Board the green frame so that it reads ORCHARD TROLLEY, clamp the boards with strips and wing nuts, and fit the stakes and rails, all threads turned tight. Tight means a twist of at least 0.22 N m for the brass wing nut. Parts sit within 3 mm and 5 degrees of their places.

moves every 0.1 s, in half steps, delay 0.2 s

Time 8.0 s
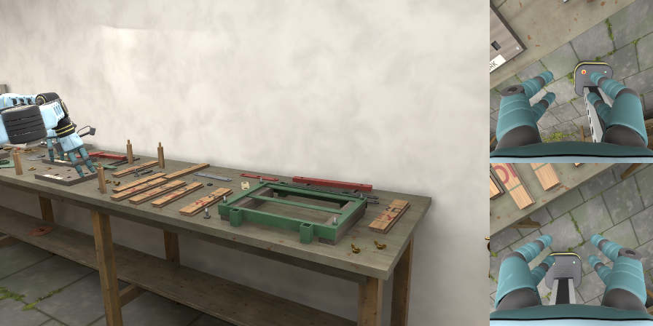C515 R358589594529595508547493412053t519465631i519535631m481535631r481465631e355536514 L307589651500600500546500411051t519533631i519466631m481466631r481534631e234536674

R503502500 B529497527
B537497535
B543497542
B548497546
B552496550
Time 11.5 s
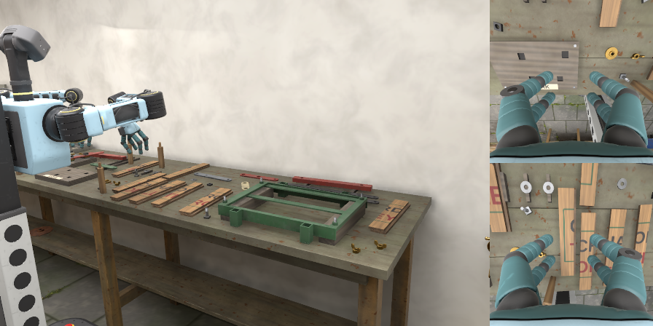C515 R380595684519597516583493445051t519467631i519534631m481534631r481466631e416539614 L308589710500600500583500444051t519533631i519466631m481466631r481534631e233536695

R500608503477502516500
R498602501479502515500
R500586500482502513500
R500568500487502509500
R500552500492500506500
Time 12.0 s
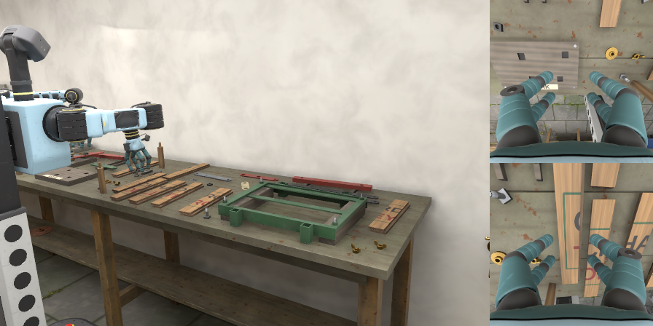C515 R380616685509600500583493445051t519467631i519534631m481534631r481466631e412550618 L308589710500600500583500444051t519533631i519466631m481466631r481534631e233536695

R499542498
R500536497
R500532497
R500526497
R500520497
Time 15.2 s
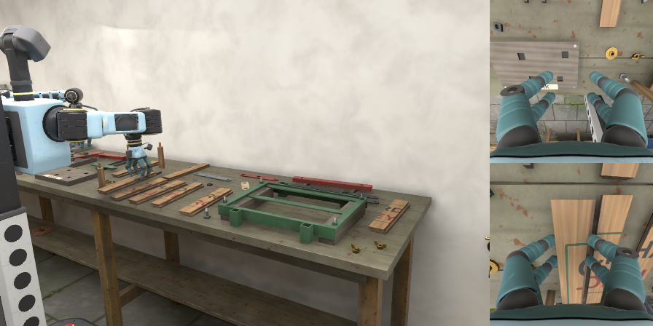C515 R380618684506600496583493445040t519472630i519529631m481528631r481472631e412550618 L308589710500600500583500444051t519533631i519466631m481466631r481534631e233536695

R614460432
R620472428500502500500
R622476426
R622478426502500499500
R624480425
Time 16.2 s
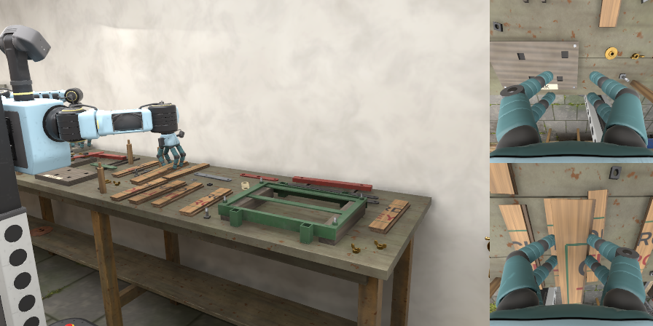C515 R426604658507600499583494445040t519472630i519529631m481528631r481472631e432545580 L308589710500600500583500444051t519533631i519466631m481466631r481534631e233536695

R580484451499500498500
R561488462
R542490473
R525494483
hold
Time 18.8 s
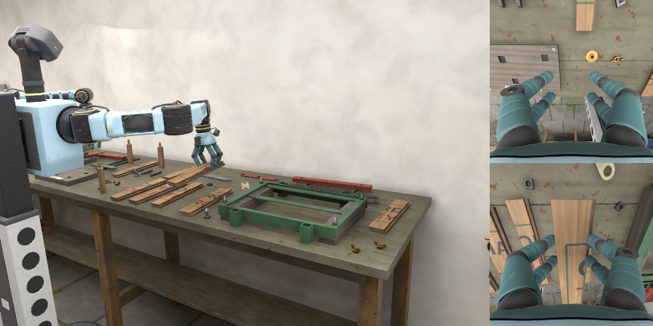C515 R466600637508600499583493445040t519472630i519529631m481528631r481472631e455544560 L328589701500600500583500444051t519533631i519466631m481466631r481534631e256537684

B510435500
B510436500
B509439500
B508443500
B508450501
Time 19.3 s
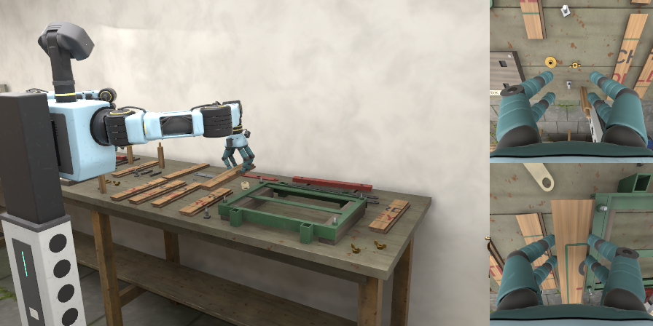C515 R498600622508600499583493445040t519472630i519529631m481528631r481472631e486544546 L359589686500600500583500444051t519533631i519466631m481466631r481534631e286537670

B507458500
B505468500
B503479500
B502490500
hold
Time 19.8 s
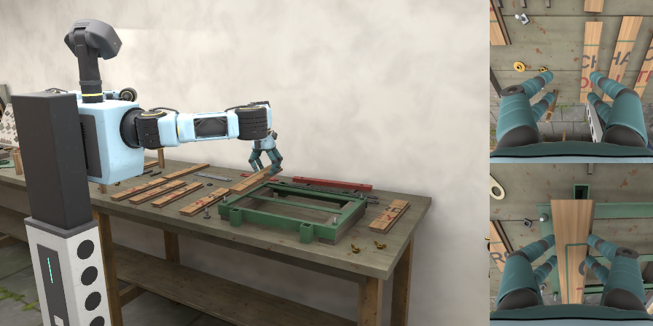C515 R519601613507600499583493445040t519472630i519529631m481528631r481472631e505543537 L380589676500600500583500444051t519533631i519466631m481466631r481534631e305537661

hold
hold
hold
hold
hold
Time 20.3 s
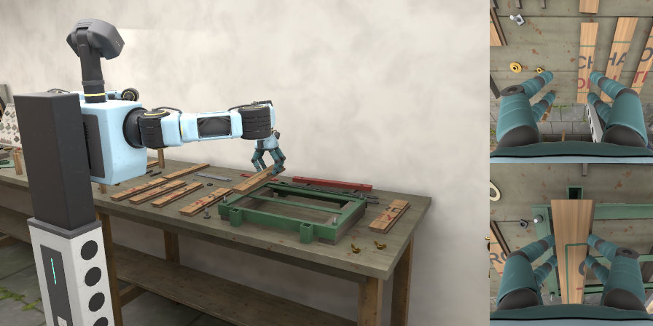C515 R519600613508600499583493445040t519472630i519529631m481528631r481472631e505544537 L380589676500600500583500444051t519533631i519466631m481466631r481534631e306537661

hold
hold
hold
hold
hold
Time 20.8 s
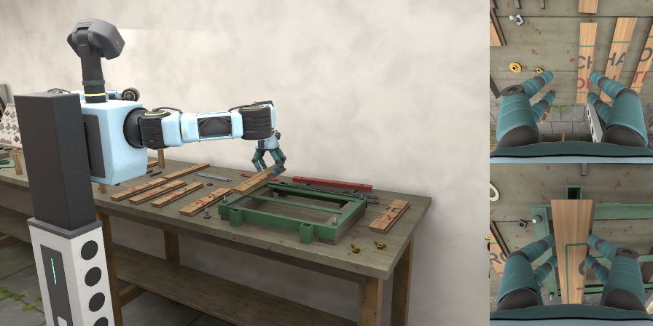C515 R520600612508600499583493445040t519472630i519529631m481528631r481472631e505544537 L381589676500600500583500444051t519533631i519466631m481466631r481534631e306537661

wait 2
R493502490
R487506482
R475516464
R465524446497500500500
R455530436496500501500
R454534435
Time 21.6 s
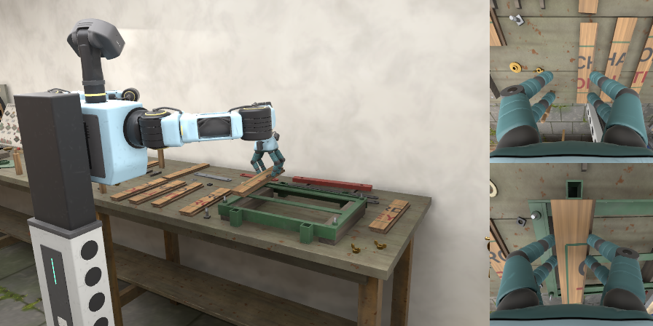C515 R517602609508600499583493445040t519472630i519529631m481528631r481472631e505544532 L381589676500600500583500444051t519533631i519466631m481466631r481534631e306537661

R461532444
R470530457
R479528471
R487528482
R492524489
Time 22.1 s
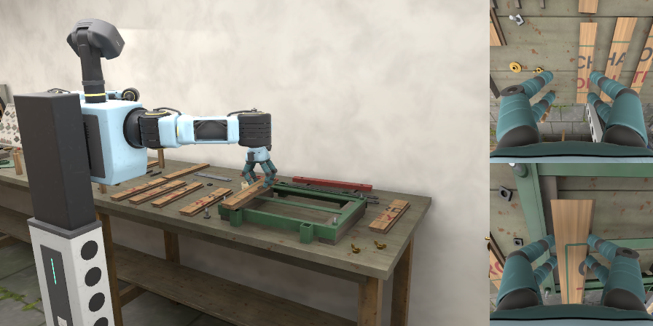C515 R509609598508600497583492445040t519472630i519529631m481528631r481472631e504547522 L381589676500600500583500444051t519533631i519466631m481466631r481534631e306537661

R493520490498500501500
R494514492497500502500
R494510492
R497508495497500502500
R498508497497500502500
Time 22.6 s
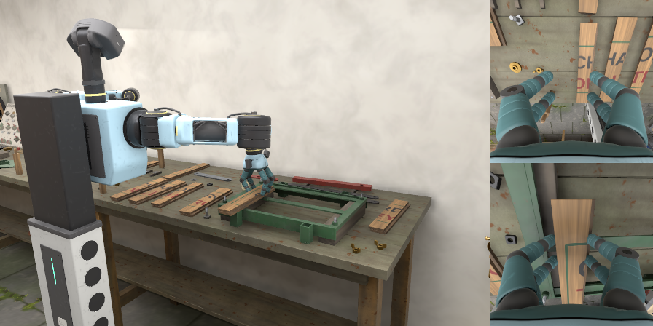C515 R508614595507600496583492445040t519472630i519529631m481528631r481472631e504548522 L381589676500600500583500444051t519533631i519466631m481466631r481534631e306537661

R499506498497500502500
R499504498t500510498i500483496m500483496r500517495
R499502498t500504499i500494499m500494499r500506499
Rt500499500i500501500m500501500r500499500
Rt500497500i500503500m500503500r500497500
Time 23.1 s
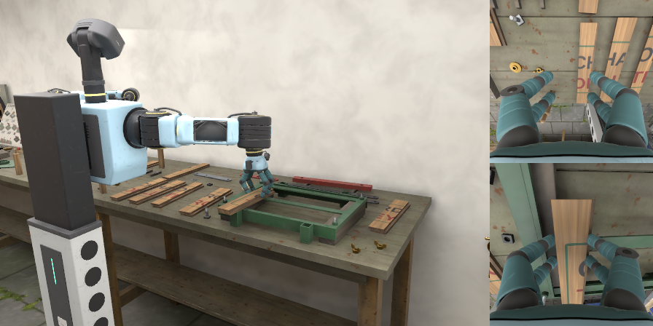C515 R508615595506600493583491445040t519472630i519529631m481529631r481472631e504548523 L381589676500600500583500444051t519533631i519466631m481466631r481534631e306537661

Rt500497500i500503500m500504500r500497500
Rm500503500
Ri500502500
Ri500502500
Rm500501500
hold
R500500500i500501500
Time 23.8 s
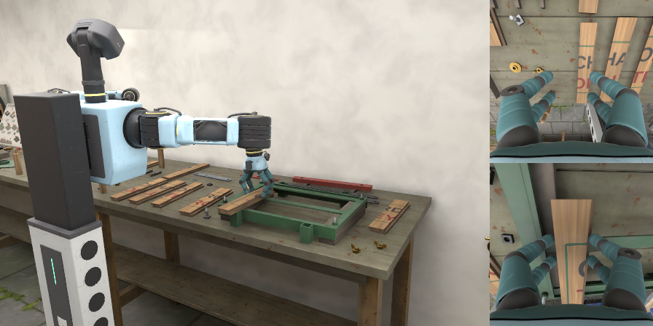C515 R508615595506600493583492445049t519469630i519533631m481533630r481468631e504548523 L381589676500600500583500444051t519533631i519466631m481466631r481534631e306537661

R500500500501500502500m500501501
R502498499503500505500
R500492497512500514500
R504488495519500523500m500499500
R503486493523500530500i500499500
R504484495523500530500
R494488502518500522500
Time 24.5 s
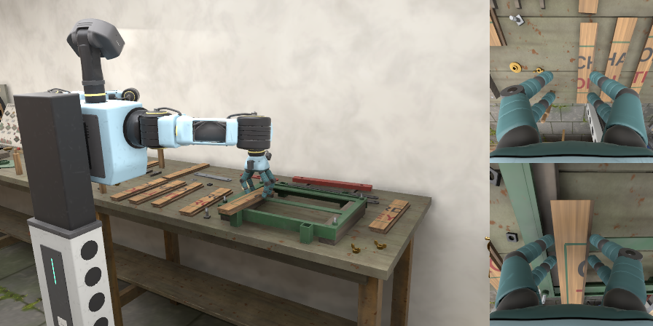C515 R508614595497600500584503445049t519468630i519534631m481534631r481468631e503548518 L381589676500600500583500444051t519533631i519466631m481466631r481534631e306537661

R486492508t500499500r500499500
R478496513
R474498516
R474500516
R478500511m500499500
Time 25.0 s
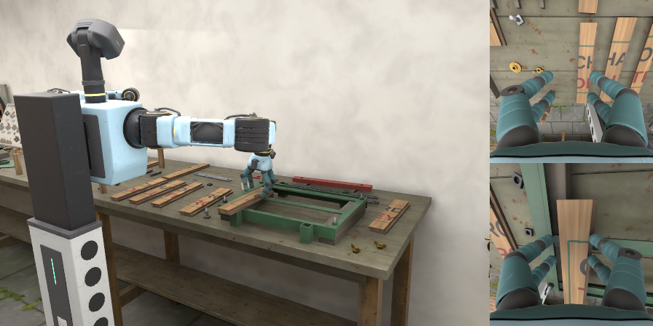C515 R506612596485598510582518446049t519468630i519533631m481534631r481468631e503548516 L381589676500600500583500444051t519533631i519466631m481466631r481534631e306537661

R485500506
Rm500498500
Rm500497500
Ri500497500
R496500501i500496500
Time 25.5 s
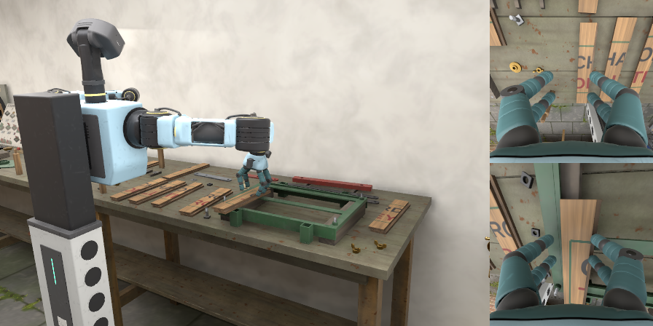C515 R503612598485598509582517446052t519468630i519536631m481535631r481468631e503548517 L381589676500600500583500444051t519533631i519466631m481466631r481534631e306537661

Rm500495499
R496494501i500495500 L495500503
R497484500503500500500 L491500511
R498468501i500494500m500494500 L483500524
R498448501i500494500 L476500536
R481438511502498499500t500502500r500504500 L474500540
R454438528501498494500t500507500i500492499m500492499r500510499 L479498532
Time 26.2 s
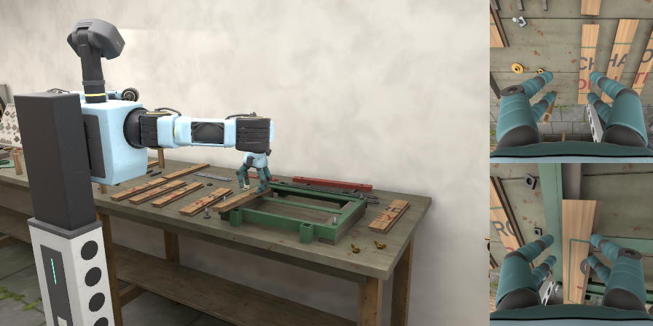C515 R503608598485598511582518446048t519468630i519532631m481531631r481468631e503547517 L379589679500600500583500444051t519533631i519466631m481466631r481534631e305537660

R422452545501498492500t500501501i500501500m500501500r500501500e511482546 L485498520e496502498
R399466561502498486500m500503500 L492498510e500500500
R386480568504498485500
R381486571504498485500t500498500
R380490572504498485500
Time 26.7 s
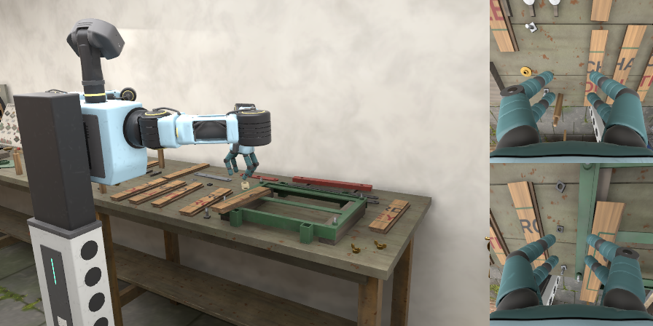C515 R488599608492599512584513448045t519469631i519530631m481530631r481470631e505544526 L376589684500600500583500444051t519533631i519466631m481466631r481534631e304538660

R380490572504498485500r500499500
R377490572504498485500
R377490572505498487500e469480637
R379490571505498487500e456478636
R379490571505498487500e440478637
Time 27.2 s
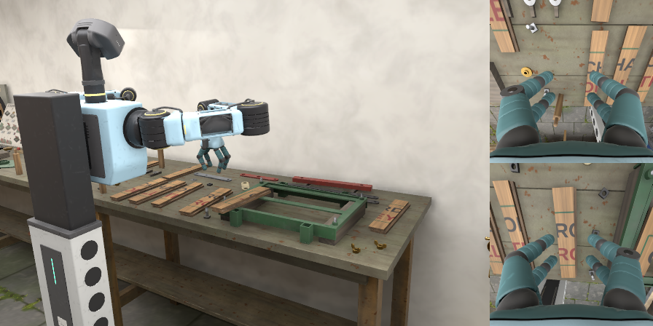C515 R460597626505599514586503449047t519468631i519531631m481531631r481469631e503541553 L376589684500600500583500444051t519533631i519466631m481466631r481534631e304538660

R385490569505498487500e430480627
R390492565505498487500
R405494557504498488500
R420494546503498490500 L500498497
R441494534503498493500
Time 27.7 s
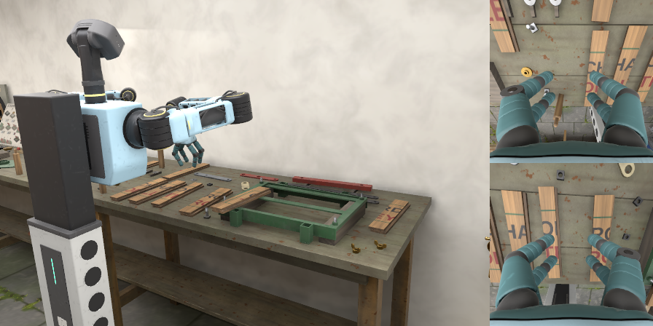C515 R439595639514598516586496450047t519468631i519531631m481531631r481469631e489537579 L376589684500600500583500444051t519533631i519466631m481466631r481534631e304538660

R460496523504500495500
R476496512503500498500
R489498505
hold
hold
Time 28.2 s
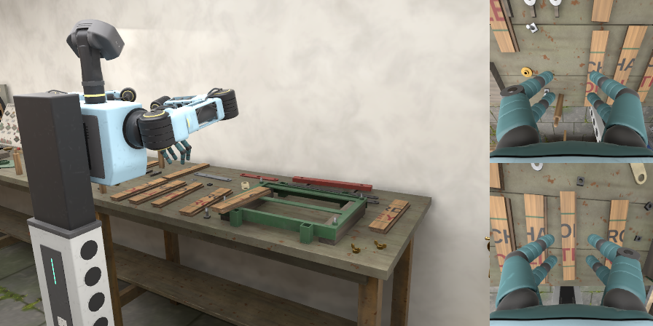C515 R430594644518597517586493450047t519468631i519531631m481531631r481469631e481536587 L376589684500600500583500444051t519533631i519466631m481466631r481534631e304538660

hold
hold
hold
R502500496
R504500495
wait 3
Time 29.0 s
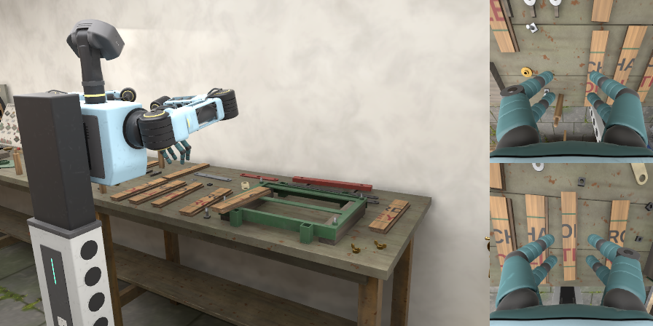C515 R431595644517597517586493450047t519468631i519531631m481531631r481469631e481536587 L376589684500600500583500444051t519533631i519466631m481466631r481534631e304538660

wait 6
R499508496498500501500t500501500m500500501
R498522494495500503500
R497546492489500505500m500499500
R498568490484502509500
R495588486481502511500
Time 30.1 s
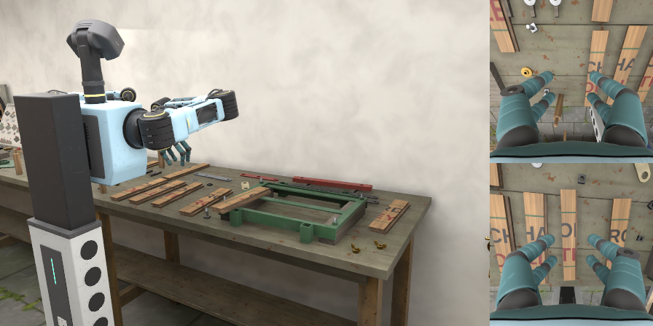C515 R430599644515598513587493450046t519469631i519531631m481531631r481469631e481538587 L376589684500600500583500444051t519533631i519466631m481466631r481534631e304538660

R494600485479502512500
R494596485479502512500
R495582486482502510500
R496564491489500508500
R497550492493500505500
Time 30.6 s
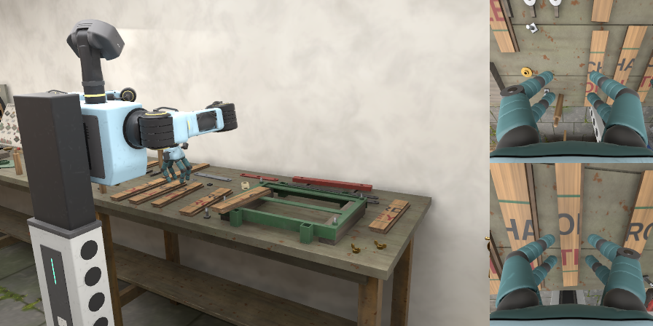C515 R429619641508600499586493450046t519469631i519531631m481530631r481469631e479549589 L376589684500600500583500444051t519533631i519466631m481466631r481534631e304538660

R499540496
R499536496
R500530497
R500522497
R500514497
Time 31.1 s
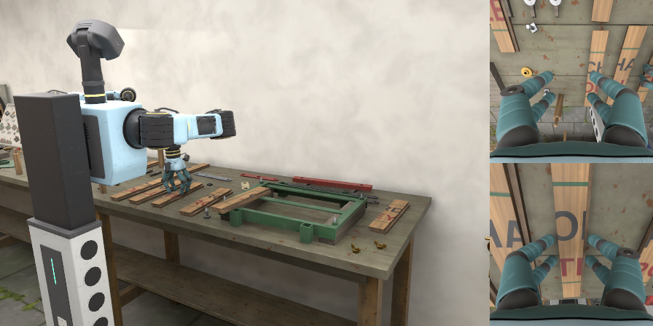C515 R429627641506600496587493450046t519469631i519531631m481530631r481469631e478554590 L376589684500600500583500444051t519533631i519466631m481466631r481534631e304538660

R500506497
Ri500499500
Rt500505500i500500501r500505500
Ri500500501r500510500
Rt500505500i500500499r500506500
Rt500505499i500499499r500504500
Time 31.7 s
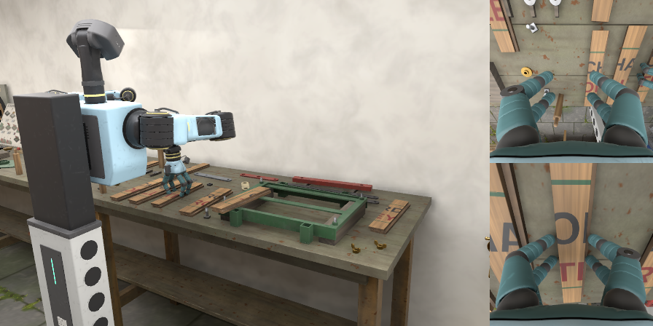C515 R429628641506600497587493450045t519471631i519532631m481531631r481471631e478555590 L376589684500600500583500444051t519533631i519466631m481466631r481534631e304538660

Rt500505500r500499500
Rt500501500m500499500r500502500
Rt500505499i500490499m500490499r500509498
Rr500510498
Rt500506499
Rt500507498i500492499m500491498r500511497
Rt500508498i500492499m500490498r500512497
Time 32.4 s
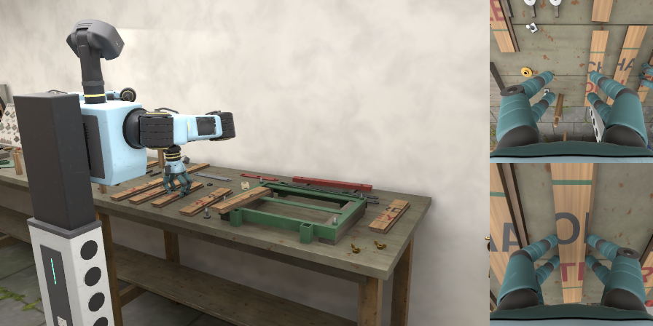C515 R428628641506600497586493450036t519476631i519528631m481528631r481476631e478555590 L376589684500600500583500444051t519533631i519466631m481466631r481534631e304538660

Ri500490498m500488497r500513496
Rt500509498i500489498m500487498r500515496
Rt500510497i500487497m500486497r500516495
Ri500486497m500485496r500517495
Rt500511496i500485496m500483495r500518494
Rt500512497i500483496m500482495r500519494
R502498496i500482496m500481495r500520493
R502492496t500513496i500481495m500479494r500522492
R502480496t500514495i500480494m500478493r500523491
R500468497
R500452497
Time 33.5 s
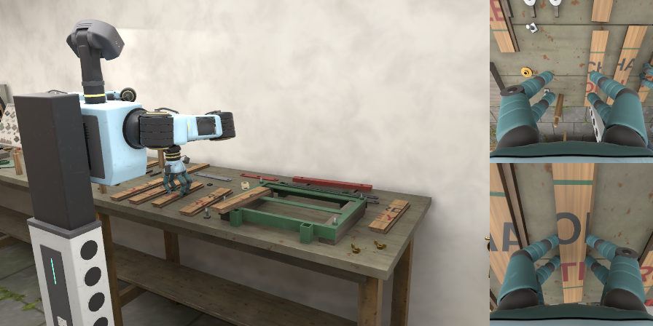C515 R429627641506600496587493450034t519477630i519528631m481528630r481477631e478554590 L376589684500600500583500444051t519533631i519466631m481466631r481534631e304538660

R499432498
R502410496
R509390496
R530390486
R562406476
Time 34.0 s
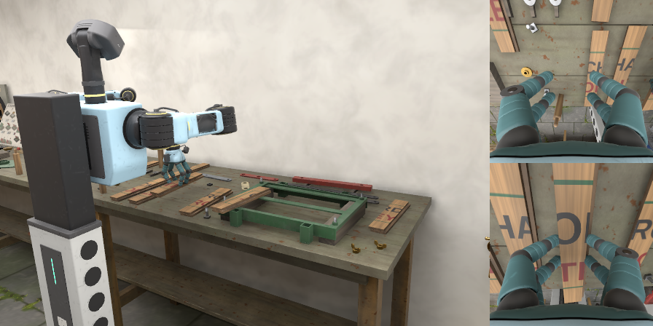C515 R429612641506600497586493450034t519478630i519528631m481528630r481477630e480547589 L376589684500600500583500444051t519533631i519466631m481466631r481534631e304538660

R592436467500502500500
R614466461
R625486456499504498500
R629496454500504497500
R629498454
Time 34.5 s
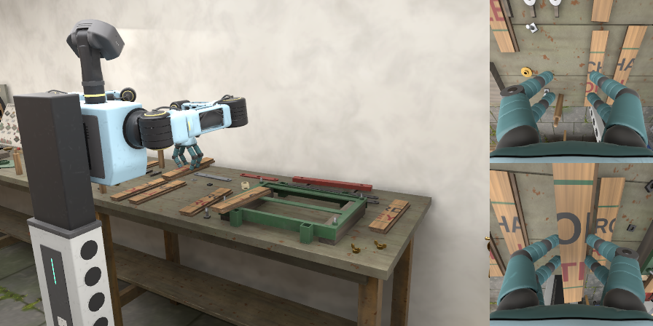C515 R447599635506600497586494449034t519478630i519528631m481528630r481477630e492542576 L376589684500600500583500444051t519533631i519466631m481466631r481534631e304538660

R629500454e549500407
R630500455499502498500e540498411
R630500455e532498414
R630500455500502497500e526502416
R627498455502502499500e520502420
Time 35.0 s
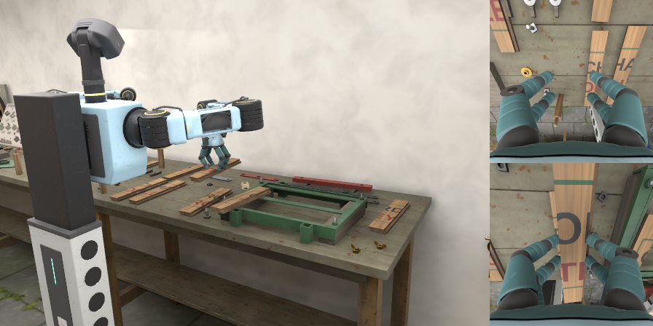C515 R474599626506600498585493448034t519478630i519528631m481528630r481477630e502542557 L376589684500600500583500444051t519533631i519466631m481466631r481534631e304538660

R627498455502504499500
R627498455
R627498455500502497500
R627498455500502497500
R624500457500502497500
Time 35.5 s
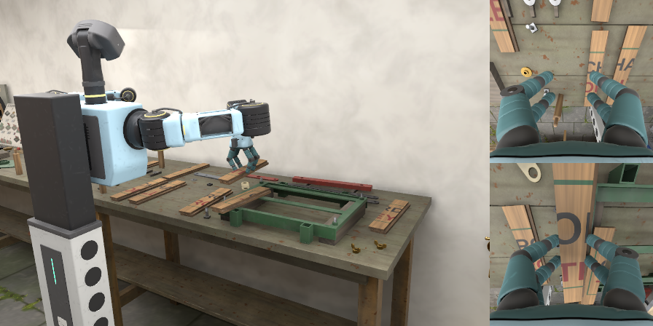C515 R504599615507600499584494446034t519478630i519528631m481528630r481477630e505543541 L376589684500600500583500444051t519533631i519466631m481466631r481534631e304538660

R614500461500504497500
R598504465
R580508471
R555514478
R532516487
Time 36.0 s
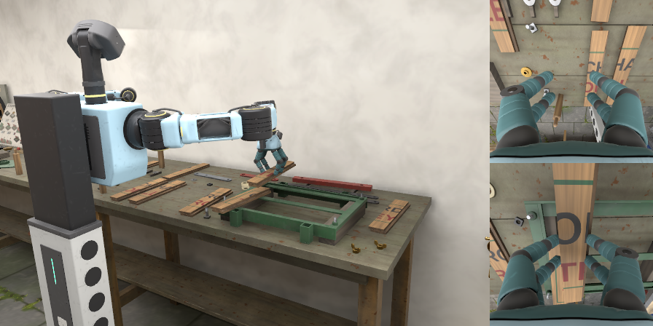C515 R526600608507600499583493445034t519478630i519528631m481528630r481477630e505544534 L377589684500600500583500444051t519533631i519466631m481466631r481534631e304538660

R515514494
hold
hold
hold
hold
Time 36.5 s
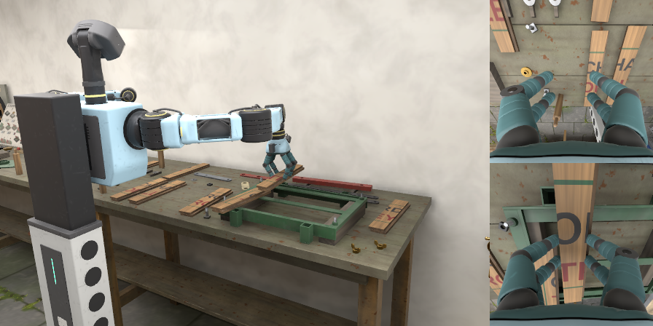C515 R529603607508600499583493445034t519478630i519528631m481528630r481477630e505545533 L377589684500600500583500444051t519533631i519466631m481466631r481534631e304538660

hold
hold
R496496498
R494496499
hold
R497498500
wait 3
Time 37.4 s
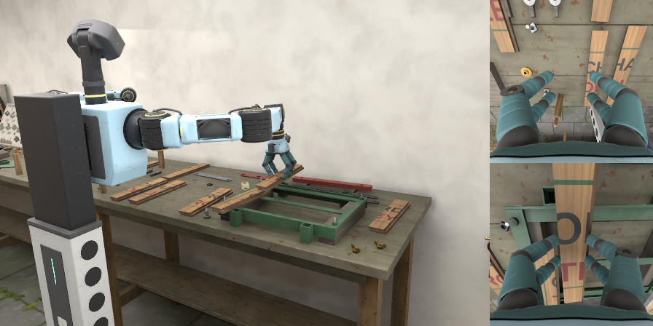C515 R528603607508600499583493445034t519478630i519528631m481528630r481477630e505545533 L376589684500600500583500444051t519533631i519466631m481466631r481534631e304538660

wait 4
R493500490
R486504480
R474510462e498500462
R462516446500500497500e495500447
R454522435e491502435
R453524433499500498500
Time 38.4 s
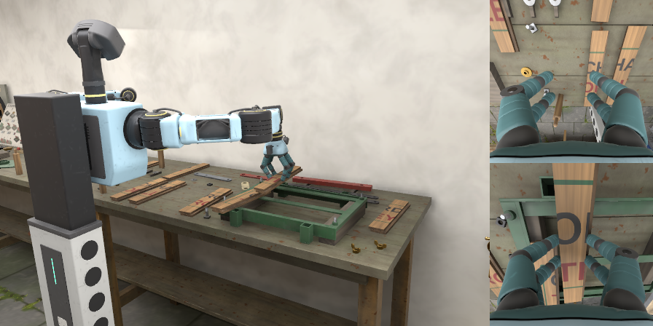C515 R525604602508600499583492445034t519478630i519528631m481528630r481477630e505545528 L377589684500600500583500444051t519533631i519466631m481466631r481534631e304538660

R459524441
R469524456
R479526471
R487528482500500500500t500513497i500479494m500477493
R492524489
